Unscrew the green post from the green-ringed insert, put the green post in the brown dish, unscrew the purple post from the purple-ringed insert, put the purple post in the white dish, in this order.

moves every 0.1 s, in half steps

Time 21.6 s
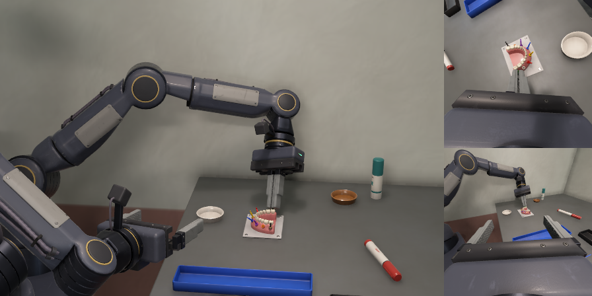C521 R475633513543514589590494457110e393574481 L525665588487578439414522545002e456603619

L496498499517408572500
L496498499517408572500
L496498499515410570500
L496498499515410570500
L496498499515412570500
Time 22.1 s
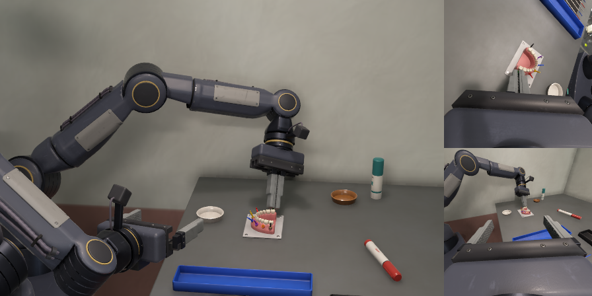C521 R475633513543514589590494457110e393574481 L525665588487578439410466475002e456603614

L496498499515408572500
L496498499515412570500
L496498499514420564500
L498498502512432553510
L498498502508458532507
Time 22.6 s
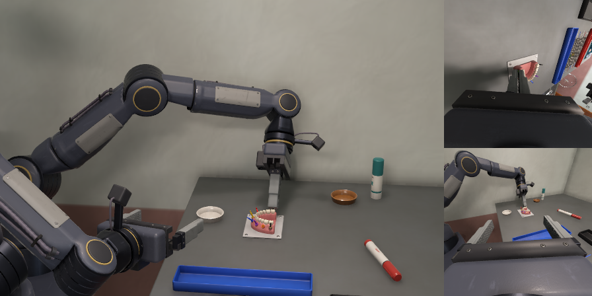C521 R475633513543514589590494457110e393574481 L525665588487578439480438424002e456604610

hold
L498498500500498502500
L498500500
hold
hold
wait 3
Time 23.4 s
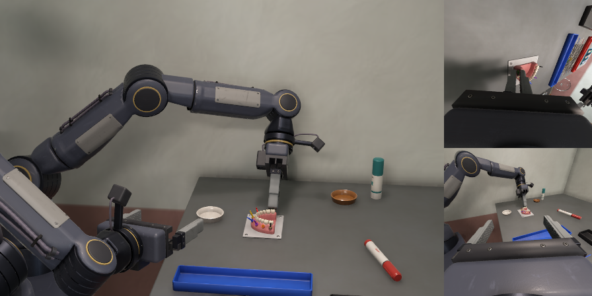C521 R475633513543514589590494457110e393574481 L525665588487578439490438422008e457604610

L498498502493538470500
L498498500487578440500
L498498502484596426500
L498498502482598423500e500500512
L498498502482598423500
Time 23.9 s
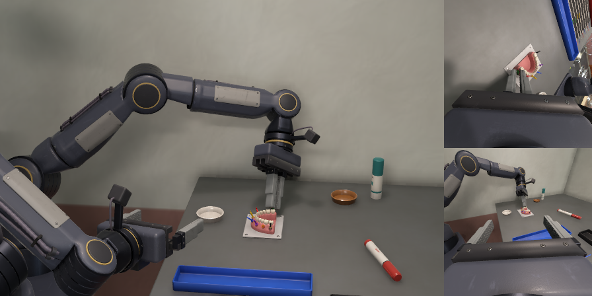C521 R475633513543514589590494457110e393574481 L525665588487578439423453456008e456603613

L498498500484596426500
L498498502484596426500
L498498502482598423500
L498498500482598423500
L498498500482598423500
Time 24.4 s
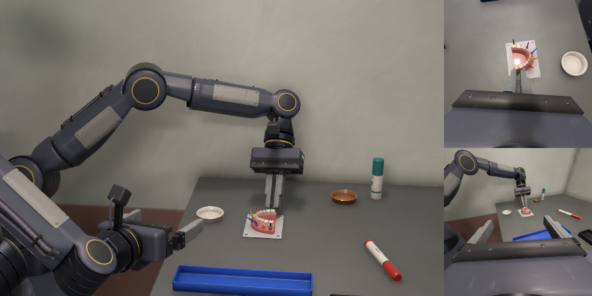C521 R475633513543514589590494457110e393574481 L525665588487578439410516540008e456603618

L498498500484596424500
L500498502484598424500
L498498502484596426500
L498500502482598425500
L498498500482598425500
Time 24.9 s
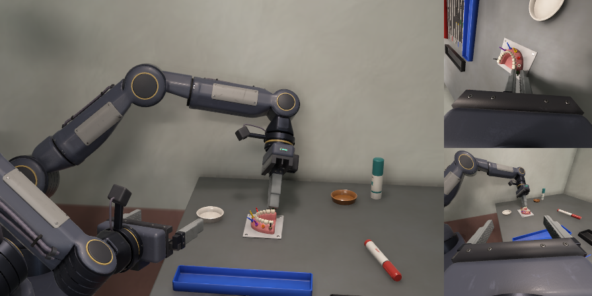C521 R475633513543514589590494457110e393574481 L525665588487578439495561579008e455604623

L498498500484600424500
L498498500484596424500e500504512
L498500502482598421500
L498500502482598423500
L498498500484598424500
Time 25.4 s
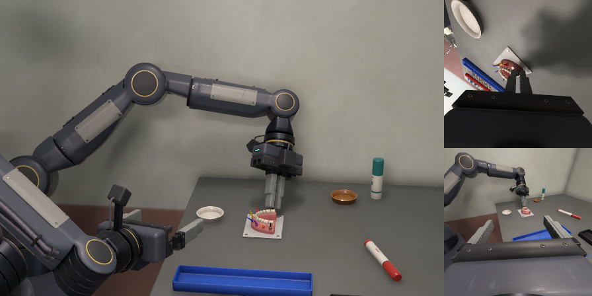C521 R475633513543514589590494457110e393574481 L525665588487578439581544539008e455606628

L498498500484598424500
L498498500483594428500
L498498502486582436500
L498498502489564449492
L498498500494540468500
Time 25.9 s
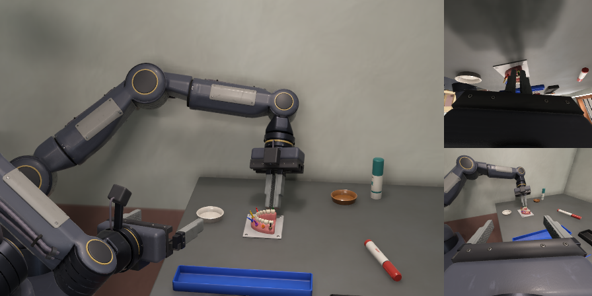C521 R475633513543514589590494457110e393574481 L525665588487578439591485460008e455608632

L498500500496518487500
hold
hold
L498498502500500500500
hold
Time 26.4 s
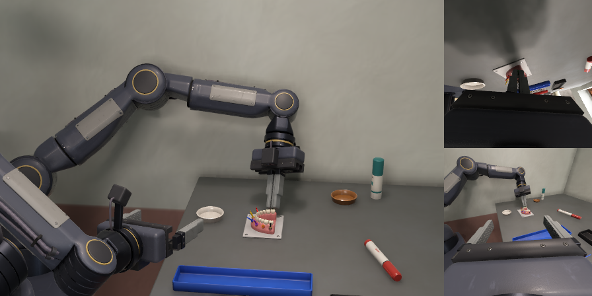C521 R475633513543514589590494457110e393574481 L525665587487578439583475450002e455609633

hold
hold
L498498502504472519500
L498498502510444543500
L498498502513424560500
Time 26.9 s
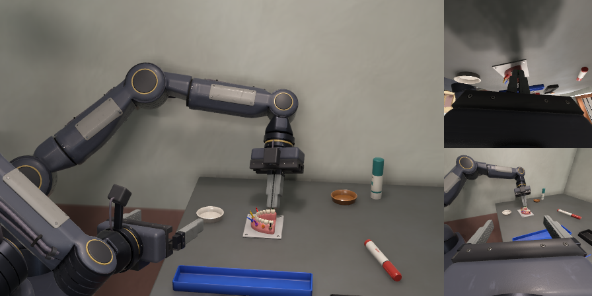C521 R475633513543514589590494457110e393574481 L525665587487578439593489466002e455608632

L498500502516416566500
L497500504517408572500
L495498503517410572500
L495498503517408572500
L495498503517410572500e503492474
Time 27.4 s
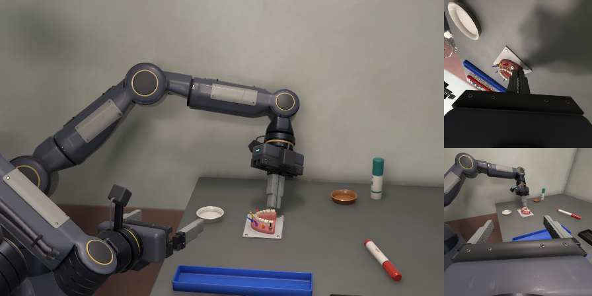C521 R475633513543514589590494457110e393574481 L525665587487578439584541535002e455606628

L495498503515410572500
L495498503516408574500
L494498501517408572500
L494498501517410572500
L494498501515410572500
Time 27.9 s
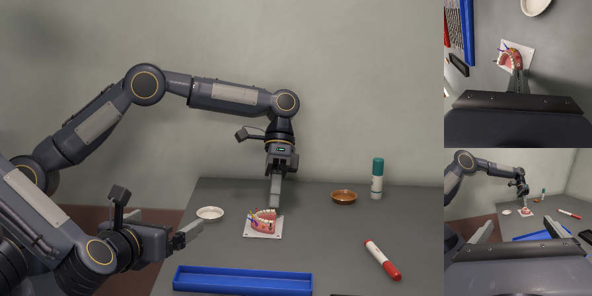C521 R475633513543514589590494457110e393574481 L525665588488578439487559579002e455604622

L494498501515412572500
L494496501515410572500
L494496501516408574500
L494496501515410572500
L496496499515410570500
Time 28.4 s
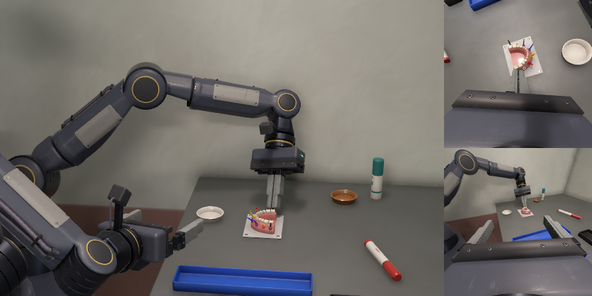C521 R475633513543514589590494457110e393574481 L525665588487578439409515538002e456603618

L496496499515410572500
L496496499514408574500
L496496499515408572500e504504476
L496496499515410570500
L496496499517410570500
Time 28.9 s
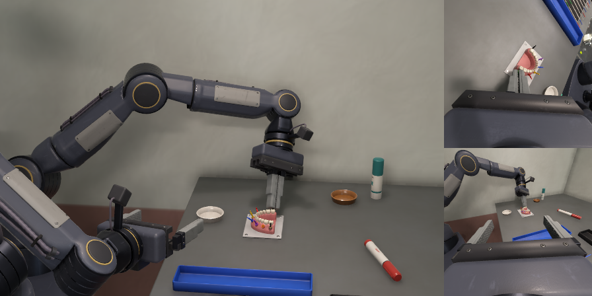C521 R475633513543514589590494457110e393574481 L525665588487578439415460467002e456603613

L498496500515412570500
L498496500514418564500
L498498500512430553510
L498498500508458532507
L498498502502484513500
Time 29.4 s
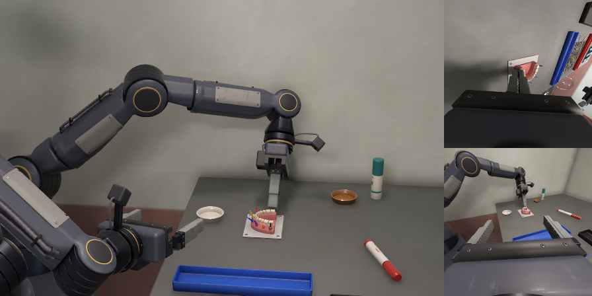C521 R475633513543514589590494457110e393574481 L525665588487578439489438422002e457604610

hold
hold
hold
hold
hold
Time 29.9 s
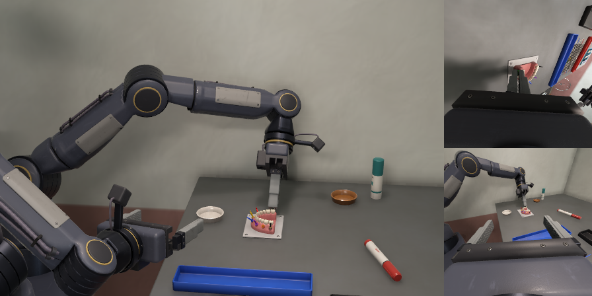C521 R475633513543514589590494457110e393574481 L525665588487578439490438422008e457604610

L498498500
hold
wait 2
L498498502493538470500
L498498502487578439500
L498498502484598424500
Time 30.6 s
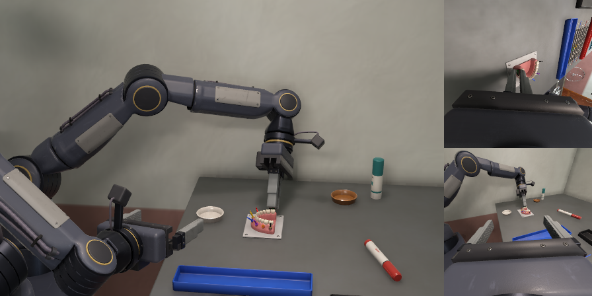C521 R475633513543514589590494457110e393574481 L525665588487578439458440432008e456604611

L498498502484596426500
L498498502482596425500e501502515
L498498502482598423500
L498500500482598423500
L500498502484596424500
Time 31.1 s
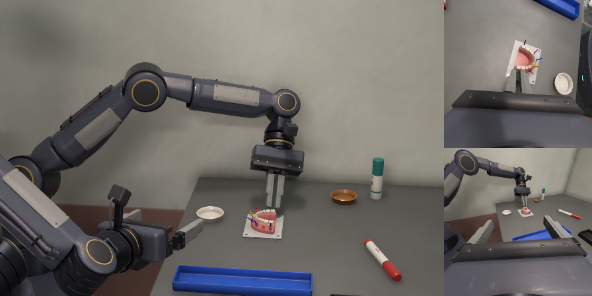C521 R475633513543514589590494457110e393574481 L525665588487578439402481497008e456603616

L500498502484598424500
L498498502484596426500
L498498500482598425500
L498498500482598423500
L498498500484598424500
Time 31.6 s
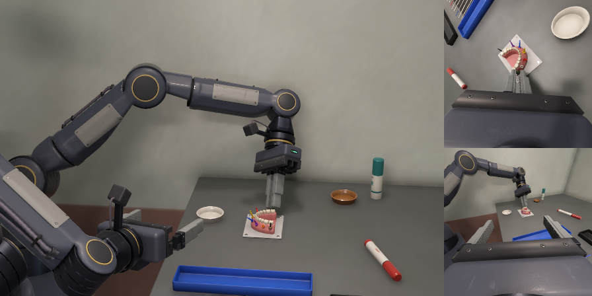C521 R475633513543514589590494457110e393574481 L525665588487578439454550573008e455604621

L498498502484598424500
L498498502484598426500
L498500502482598423500
L498500500482596425500e502506513
L498498500484596424500
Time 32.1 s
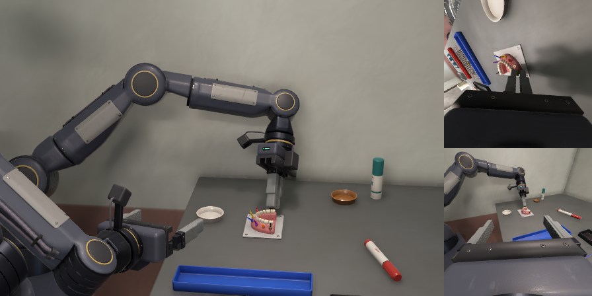C521 R475633513543514589590494457110e393574481 L525665588487578439549559564008e455605626

L498498500484598424500
L498498500484596426500
L498500502482598423500
L498498500484594426500
L498498502486582436500
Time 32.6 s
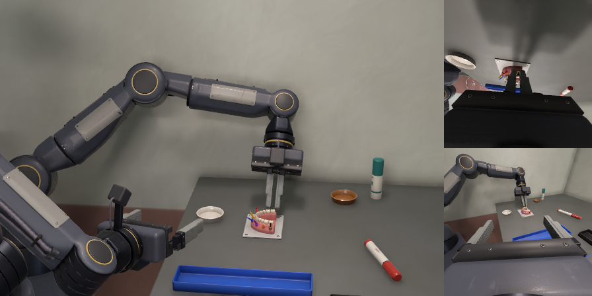C521 R475633513543514589590494457110e393574481 L525665588487578439598500479008e455607631

L498498500489564449492
L498500500494540468500
L498498500497518485500
hold
hold
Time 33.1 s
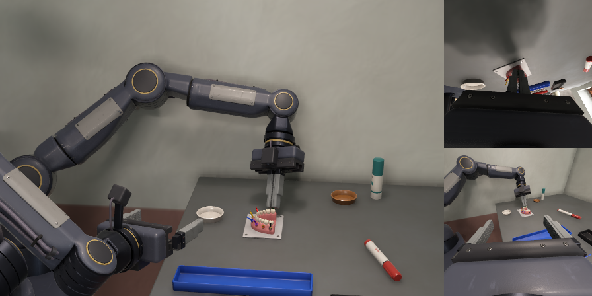C521 R475633513543514589590494457110e393574481 L525665588487578439583474450002e455608633

hold
hold
L498498502504474521500
L498498502510446545500
L498498502515424560500
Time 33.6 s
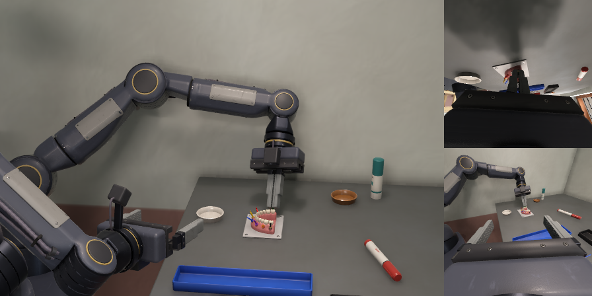C521 R475633513543514589590494457110e393574481 L525665588487578439593489466002e455608632

L496498501516416566500
L496498501515410570500
L496498501517408572500
L496498501517410572500
L496498501515410572500
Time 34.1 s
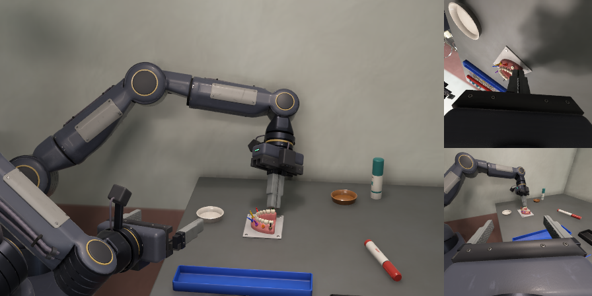C521 R475633513543514589590494457110e393574481 L525665588487578439578546543002e455605627

L496498501515412570500
L496498501517410572500
L496498501517410572500
L494498501515410572500e503496474
L494498501515410572500
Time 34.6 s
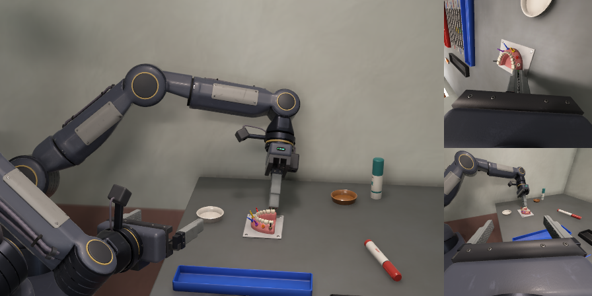C521 R475633513543514589590494457110e393574481 L525665588487578439486560579002e455604622

L496498501515412570500
L496498501515410572500
L496498501515410572500
L496498499517410570500
L496498499517410570500
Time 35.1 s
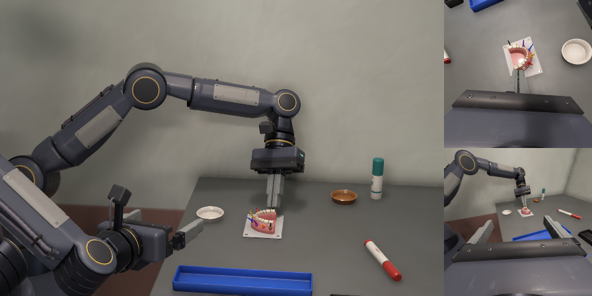C521 R475633513543514589590494457110e393574481 L525665588487578439414521545002e456603618

L496498499517408572500
L496498499515410570500
L496498499515410570500
L496498499515410570500
L496498499515412570500
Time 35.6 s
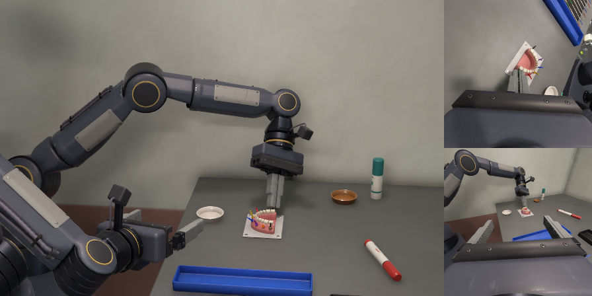C521 R475633513543514589590494457110e393574481 L525665588487578439420455459002e456603613

L496498499515412570500
L496498499512418563500
L496498499510432553510
L496498501508458534507
hold
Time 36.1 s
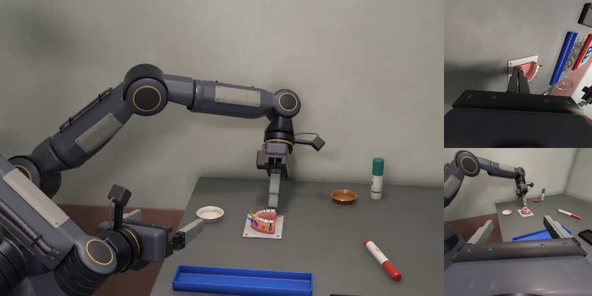C521 R475633513543514589590494457110e393574481 L525665588487578439489438423002e456603610

hold
L498498500
hold
L498500500500500500500
hold
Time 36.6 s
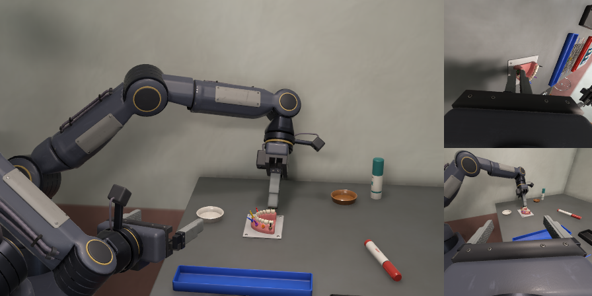C521 R475633513543514589590494457110e393574481 L525665588487578439490438422008e457604610

hold
hold
hold
L500498500493538470500e502504500
L500498500485578440500
L498498502482596423500
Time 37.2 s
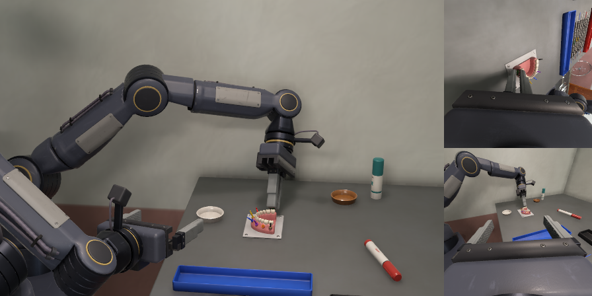C521 R475633513543514589590494457110e393574481 L525665587486578439449442437008e457604611

L498498502482596423500
L498498502484598424500
L498498500484598424500
L498498502482598423500
L498498502484598426500
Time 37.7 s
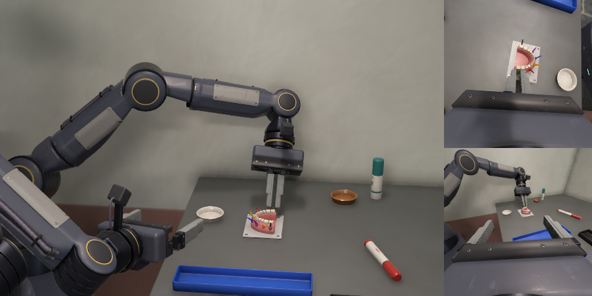C521 R475633513543514589590494457110e393574481 L525665588487578439401488506008e456603616

L498498502484598424500
L498498500482598423500e500502512
L498498502482598423500
L498500500484598424500
L498498502484598424500
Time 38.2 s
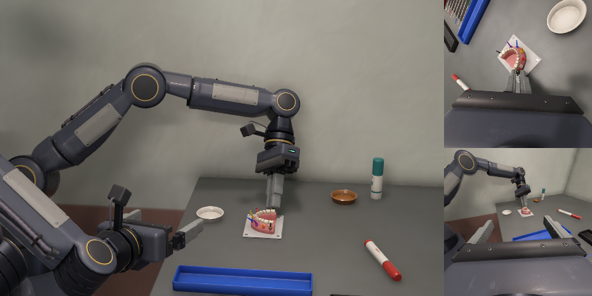C521 R475633513543514589590494457110e393574481 L525665588487578439464553576008e455604620

L498498500482600423500
L500498502482598423500
L498500500484596426500
L498500502484596426500
L498498502484598424500
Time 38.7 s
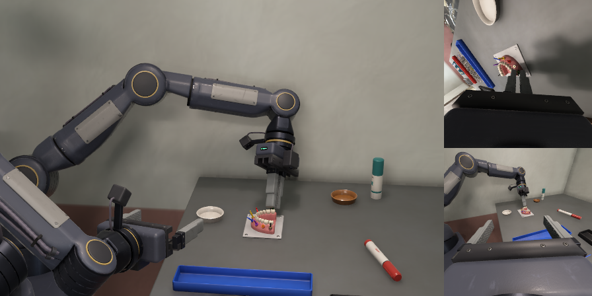C521 R475633513543514589590494457110e393574481 L525665588487578439567552552008e455605626

L498498502484596426500
L498498500484596424500
L498500500482596425500
L498498500484594426500
L498498502486584434500
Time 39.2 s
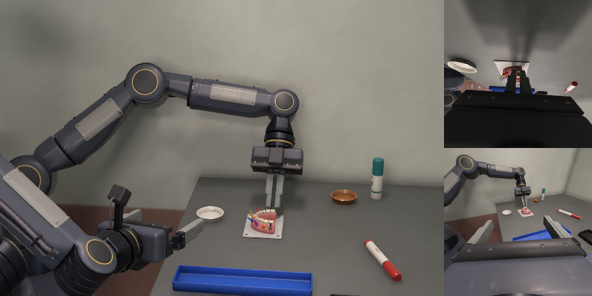C521 R475633513543514589590494457110e393574481 L525665588487578439596494472008e455607631

L498498502489566449492
L498500500493540470500
L498500500497518485500
hold
hold
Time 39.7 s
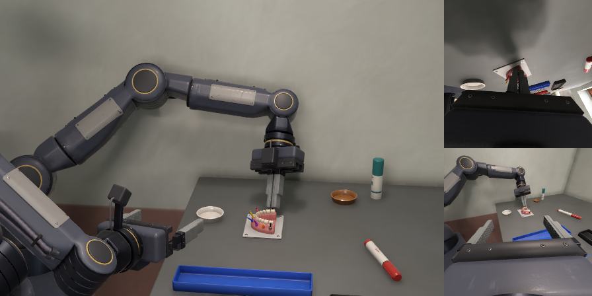C521 R475633513543514589590494457110e393574481 L525665588487578439583475450002e455608633

L498498502500500500500
hold
hold
hold
L498498502505468527500
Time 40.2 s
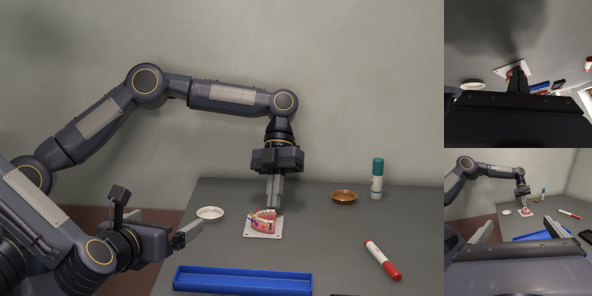C521 R475633513543514589590494457110e393574481 L525665588487578439584476451002e455608633

L498498502512434553500e502494478
L498498502516416566500
L496498501516412568500
L496498501515410570500
L496498501517410570500
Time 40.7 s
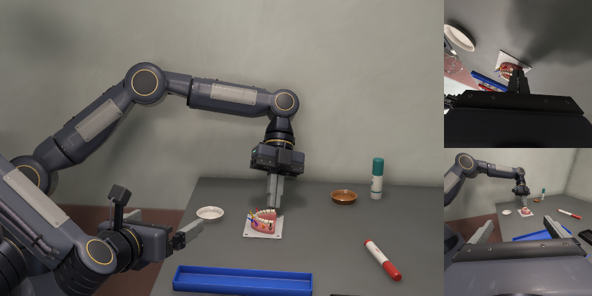C521 R475633513543514589590494457110e393574481 L525665588487578439594529517002e455606629

L496498501517410570500
L496498501517410572500
L496498501515410572500
L496498501515410572500
L496498501515410572500
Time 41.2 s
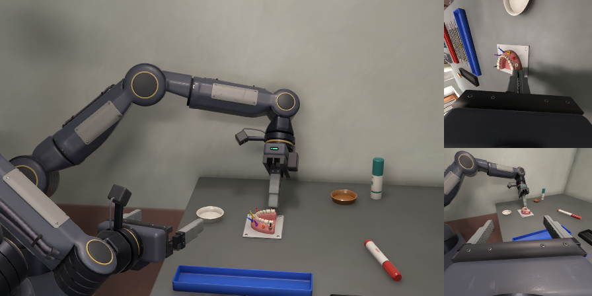C521 R475633513543514589590494457110e393574481 L525665588487578439521562575002e455604624

L496498501515410572500
L496498501515410570500
L496498501515412570500
L496498501517410572500
L496498501517410572500e505500474
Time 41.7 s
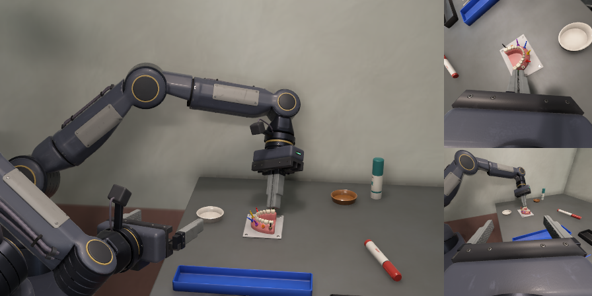C521 R475633513543514589590494457110e393574481 L525665588487578439420529553002e456604620

L496498501515410572500
L496498501515410570500
L496498501515410570500
L496498501517410570500
L496498501517410572500
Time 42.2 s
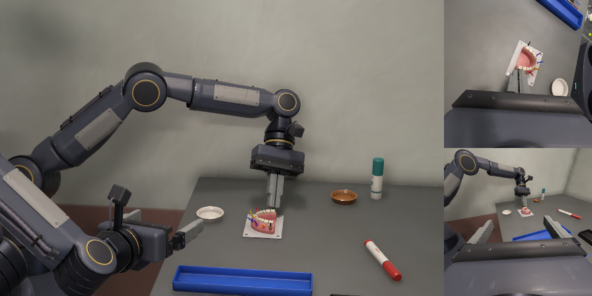C521 R475633513543514589590494457110e393574481 L525665588487578439408468477002e456603615

L496498501517408572500
L496496501515408572500
L496496501515410570500
L498496502515412570500
L498496502514420564500e506508481
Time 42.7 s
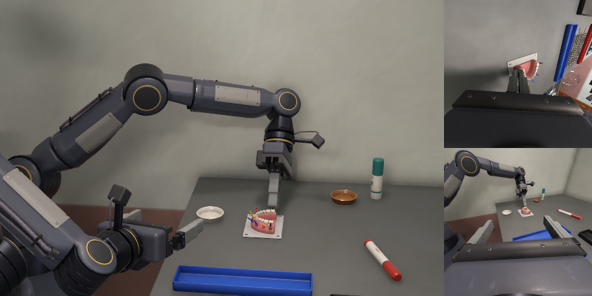C521 R475633513543514589590494457110e393574481 L525664588487578439484438423002e456603611

L498496502509448540500
L498498500503480515500
hold
hold
L497496504
L499492506
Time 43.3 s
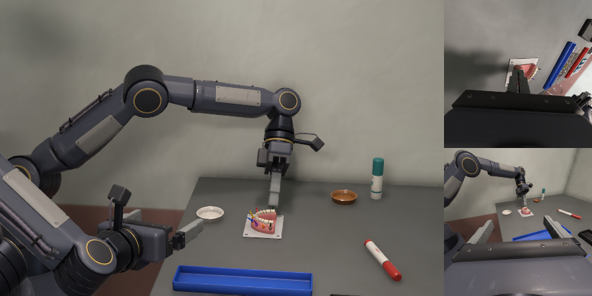C521 R475633513543514589590494457110e393574481 L525664588487578439504439421002e457604609

L500486512500500500500
L501482515
L507478518503498494500
L516474521509496485500
L532472526514494478500
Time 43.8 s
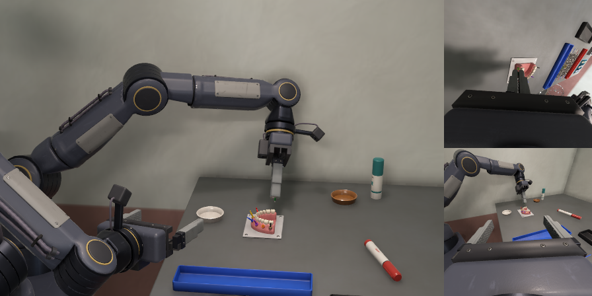C521 R475633513543514589590494457110e393574481 L527660592491580441502441419002e456603610

L549472530517492475500
L565478533520490471500
L573484532522490468500
L580490531523490466500
L578498529522490468500
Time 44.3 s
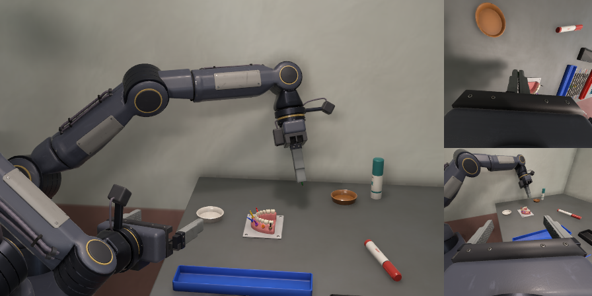C521 R475633513543514589590494457110e393574481 L544655600517589457496457410002e457604609

L574506526524490468500
L567510523524490468500
L561514522524490468500
L555520521526490468500
L543520518526490468500
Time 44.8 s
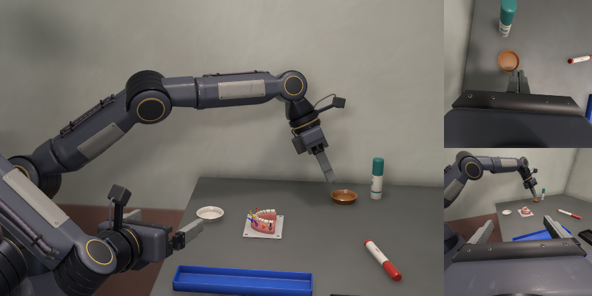C521 R475633513543514589590494457110e393574481 L561658606544587479495479402002e458606604

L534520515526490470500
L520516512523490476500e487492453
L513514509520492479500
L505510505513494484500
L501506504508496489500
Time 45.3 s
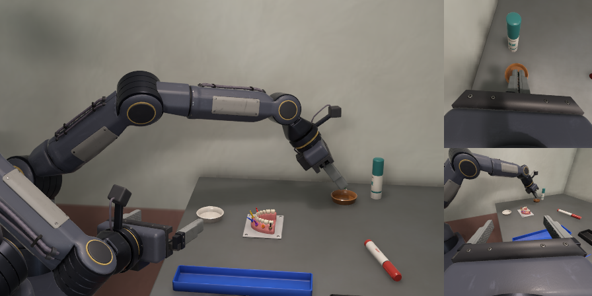C521 R475633513543514589590494457110e393574481 L567662609562579498500498400002e455603594

L497502504505498497500
hold
L498500500
hold
hold
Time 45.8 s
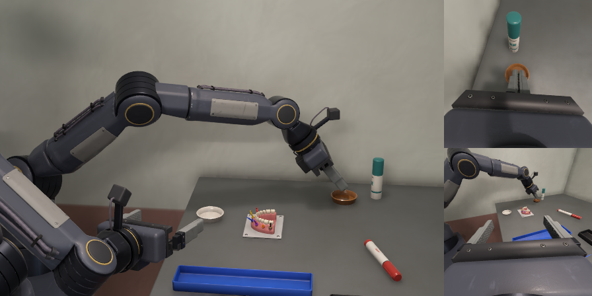C521 R475633513543514589590494457110e393574481 L567663609563578501501500400002e455603593

L498510502
L498522502
L498524502
L498514500
L498508500
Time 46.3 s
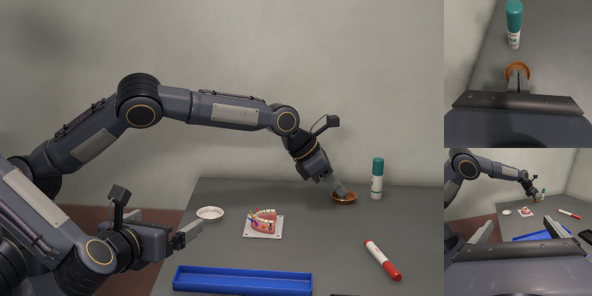C521 R475633513543514589590494457110e393574481 L567667609563578501501500400002e455604593

L498506502500500500510
L498502502500500500508
hold
hold
hold
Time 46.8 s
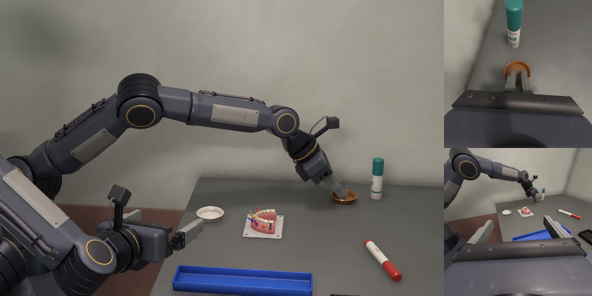C521 R475633513543514589590494457110e393574481 L567668609563578501501500400010e455604593

hold
hold
hold
R510506520493502505460 L498482502
R525514541488504512460 L498464502500500500540
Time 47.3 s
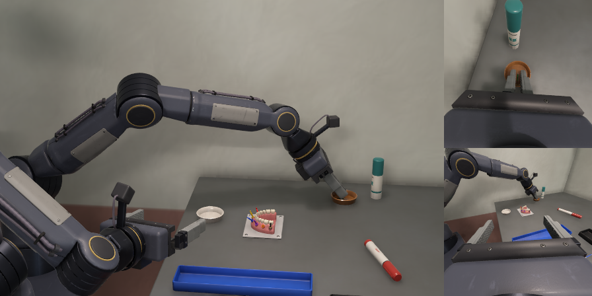C521 R476633514544516589590495457110e393574481 L567667609563578501501500400010e455604593

R537522564480506519460 L494438501500500498540
R545526574477508522460 L490420500500500498540
R550524581475510522460 L484408501500500500540
R552524581473510523460 L479406502500500500540
R552522581473512523460 L476410499500500500540
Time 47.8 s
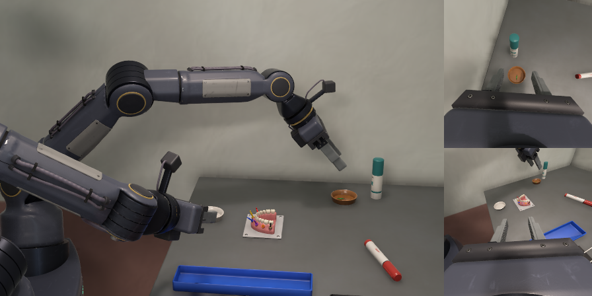C521 R488640533543541580588502452044e396575479 L564647609563578501501500400060e450598593

R552520579475512522466 L473416501500500500540
R554520581476512520500 L475428501498500500536
R552522581476514520500 L479448502
R553524583476516520500 L487472502
R552528579474516519500
